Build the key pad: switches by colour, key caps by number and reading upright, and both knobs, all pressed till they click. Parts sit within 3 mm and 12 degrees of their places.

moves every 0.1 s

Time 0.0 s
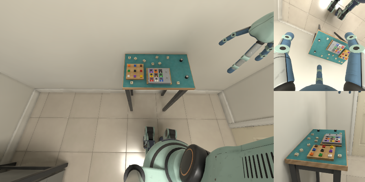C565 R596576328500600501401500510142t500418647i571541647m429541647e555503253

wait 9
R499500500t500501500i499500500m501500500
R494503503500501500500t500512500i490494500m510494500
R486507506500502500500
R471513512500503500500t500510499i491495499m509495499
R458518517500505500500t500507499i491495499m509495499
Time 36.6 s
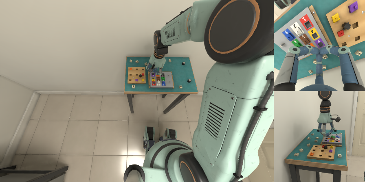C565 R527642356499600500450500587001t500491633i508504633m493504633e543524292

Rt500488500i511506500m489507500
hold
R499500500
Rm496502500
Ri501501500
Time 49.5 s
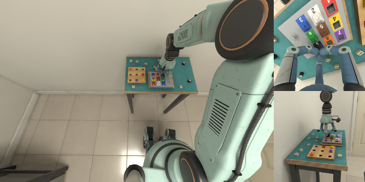C565 R542646356500600500450500586002t500490631i508504631m493504631e549524294

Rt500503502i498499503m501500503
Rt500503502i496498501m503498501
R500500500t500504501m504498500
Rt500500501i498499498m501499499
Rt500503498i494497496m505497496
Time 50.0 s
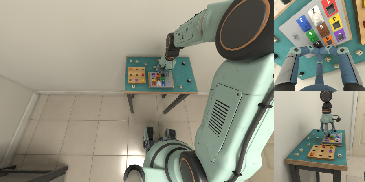C565 R542646356500600500450500586000t500492633i507504634m493504634e549524294

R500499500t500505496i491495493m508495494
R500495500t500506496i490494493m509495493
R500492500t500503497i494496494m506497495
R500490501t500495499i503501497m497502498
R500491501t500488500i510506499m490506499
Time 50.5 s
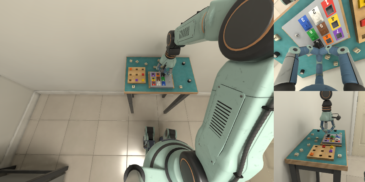C565 R542642356500600500450500586001t500490631i507504632m493504631e549523292

R500494500t500487501i512507500m488507500
R500497500
Rm495503501
hold
hold
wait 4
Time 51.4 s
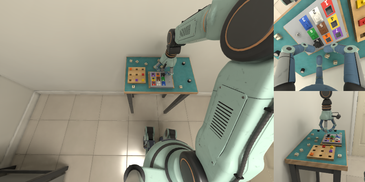C565 R542641356500600500450500586026t500479633i518510633m482510632e549522291

R501500499500500502500
R504500497501503510500
R507501495501506519500
R510504494502507523500
R509506496502506522500
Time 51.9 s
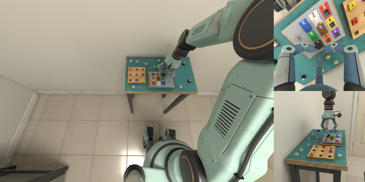C565 R544642354477597502457489590026t500479633i518510633m482511632e555522291

R506505498501504514500
R502503499
R499502500
R499501500
hold
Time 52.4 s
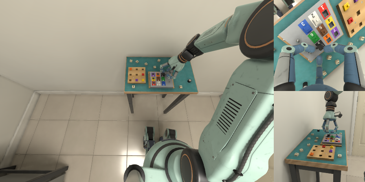C565 R546643354466594503462483591026t500479633i518510633m482511632e559523292

hold
hold
R498501500t500502499i498499499m502499499
R495502500t500504498i495497497m504497497
R494504500t500502499i498499499m501499499
R495506500t500503499i497498499m503498499
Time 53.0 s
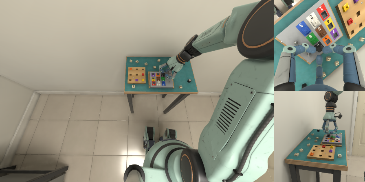C565 R544645354466594503462483591020t500482631i515509631m484509631e558523292

R498507500t500498501i502501502m498501502
R500507500t500500501i499499500m501500500
R500506500t500499501i501501501m499501501
R500505500t500500501m499501501
R500504500i501501501
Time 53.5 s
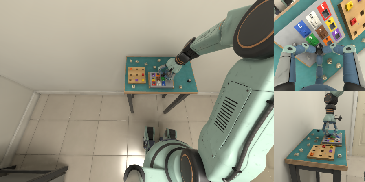C565 R543648354466594503462483591021t500481632i516509632m484509632e558525294

hold
R500501500
Rt500505500i496498500m504498500
hold
Rt500505500i496497500m504498500
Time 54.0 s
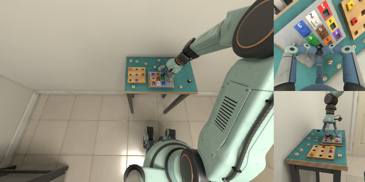C565 R543648354466594503462483591015t500485633i513508633m486508632e558525295

Rt500504500i496497500m504497500
Rt500500499i499499499m501499499
Rt500502498i496498497m503498497
Rt500504496i493496494m506496495
Rt500505496m507496495
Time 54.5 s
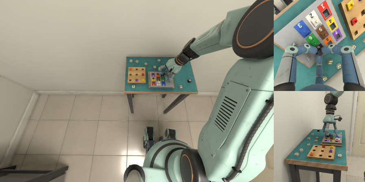C565 R543648354466594503462483591014t500485632i513508632m487507632e558525295

hold
Rt500503498i496497497m505498497
hold
hold
R500493500
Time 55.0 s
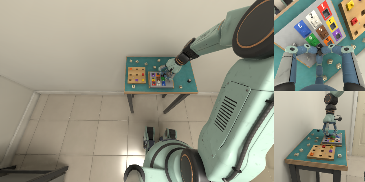C565 R543648353466594503462483591014t500485632i513507632m487508632e558525295

R499486501500500499500
R492482504500499495500
R480483508499497490500
R461489514498493481500
R446498520497491473500
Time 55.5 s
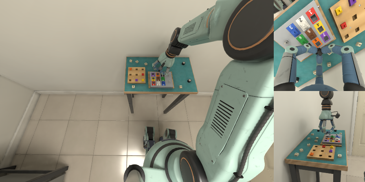C565 R532641358486599500453494588014t500485632i513507632m487508632e551523292

R438506524496490469500
R440511525496491470500t500504498i495497496
R456513518498494477500i494496496m506497496
R473512510499496486500t500505497i493496495m507496495
R488508504499498494500
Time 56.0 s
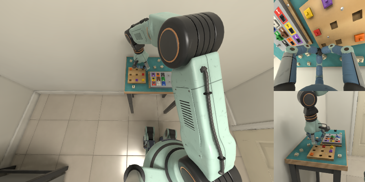C565 R509646367527596495445519581014t500485632i513507632m487507632e526540303

R497505502
Rt500503498i495497497m505498497
hold
hold
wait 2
R500502500
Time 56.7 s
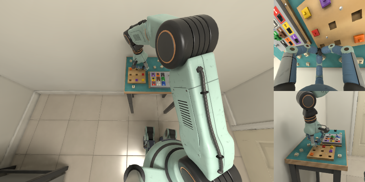C565 R509647367527596495445519581014t500485632i513507632m487508632e525542304

R500505499
R500507499
R500507500500500501500
R500505500
R500504500
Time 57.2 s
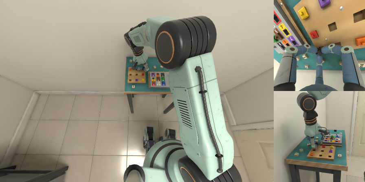C565 R509650367526596495445519581014t500485632i513507632m487508632e525543305

hold
R500501500t500502499i497497498m503498498
Rt500501499i499499499m501499499
Rt500499500i501501500m499501500
Rt500497500i503502500m497502500
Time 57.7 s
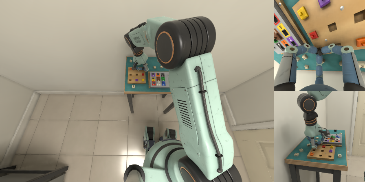C565 R509650367526596495445519581015t500485632i513508633m487508632e525543305

Rt500496500i503502500m496502500
Rm498501500
Rt500498500i502501500m499501500
hold
hold
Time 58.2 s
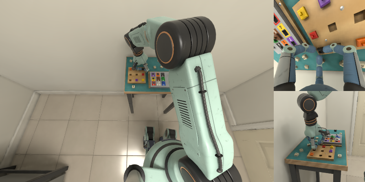C565 R509650367526596495445519581022t500481632i517510633m484510632e525543305

hold
hold
hold
R499496500
R499491501
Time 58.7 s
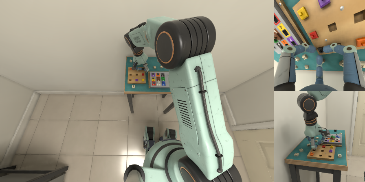C565 R509650367526596495445519581023t500481632i517510633m484510632e525543305

R499489501501500503500
R499489500501500507500
R500489500502500513500
R500491500503500517500
R500494500503500515500
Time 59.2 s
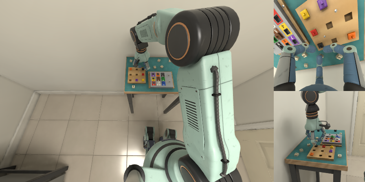C565 R508644367509600498442507582023t500481632i517510633m484510632e531535301

R499498500502500510500
R499500500
hold
hold
hold
hold
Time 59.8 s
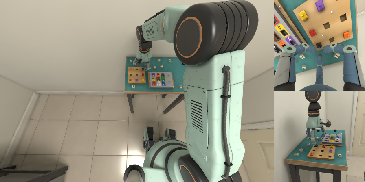C565 R508644367500600500442500582023t500481632i517510633m484510632e533533300

R501506500500503500500
R501512500500506500500
R501513500500506500500
R501512500500505501500
R501510500
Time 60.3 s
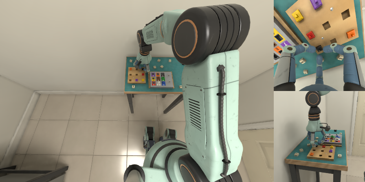C565 R508649367500600500449500586023t500481632i517510633m484510632e533536302

R500508500500501500500t500505500i496498500m504498500
R500505500
R500503500t500505500i496498500m504497500
Rt500499500i496497500m504497500
Rt500499500i499499500m500499500
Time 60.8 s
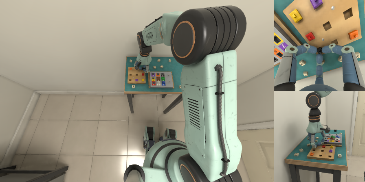C565 R508651367500600500450500586015t500485633i514508633m487508633e533537303

Rt500502499i497498498m502498498
Rt500504498i496498497m504498497
Ri496498497
hold
Rt500503499i497498498m503498498
Rt500501499i499499499m501499499
Rt500499500i501501500m499501500
Rt500498500i502501500m498501500
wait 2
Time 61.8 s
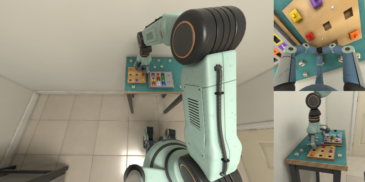C565 R508651367500600500450500586018t500482632i515509633m486508632e533537303

Rt500505500i496498500m504497500
hold
Rt500502500i495497500
Rt500502498i498498497m502499497
Rt500503497i495497496m505497496
hold
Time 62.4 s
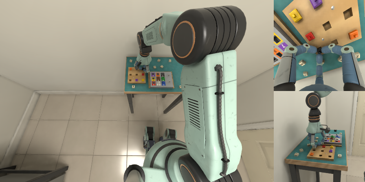C565 R508651367500600500450500586015t500484632i513508632m487508633e533537303

Rt500504498m505497497
Rt500504497i495497496m505496496
hold
Rt500505497i494496496m507495495
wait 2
R500496500
R501489499
R508479497
R518474494
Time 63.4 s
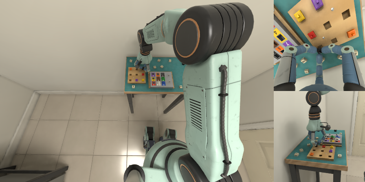C565 R510646366500600500450500586015t500484632i513507632m487507632e534534301

R536482488t500504498i496498498m504497497
R552494483
R559503480
R557508480i495498497m505496497
R542509485t500505497i495497496m506496496
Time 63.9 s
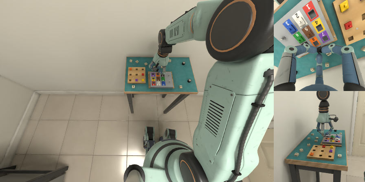C565 R535644358499600500450500586015t500484632i513508633m487507632e546525294

R526507492i494497496m506495495
R511505497i495497497m506496496
R503504499t500504498i496498498m504496497
hold
R500501500i496498497
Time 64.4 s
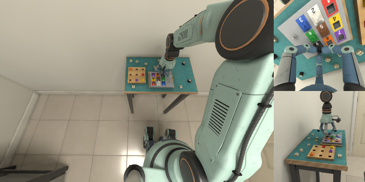C565 R542646356500600500450500586015t500484633i513508633m487507633e549524294

hold
hold
hold
R500501500500499500500
R500502500
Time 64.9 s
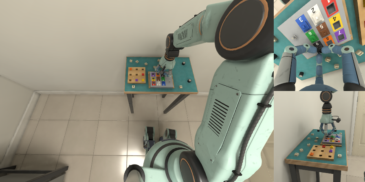C565 R542646356500600500449500586015t500484633i513508632m487507633e549524294

R500504500
R500505500
R500506500
R500507500
R500507500
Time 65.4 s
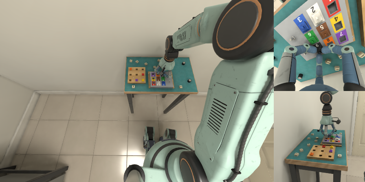C565 R542649356500600500449500586015t500484633i513508632m487507632e549526295

R500508500t500505497m505496496
R500508500i495497498m506495496
R500507500m507495496
Ri493496496m507496496
hold
R500506500t500504498i495497497m506497497
R500503500t500501499i498499499m502499499
R500499500t500499500i501500500m499500500
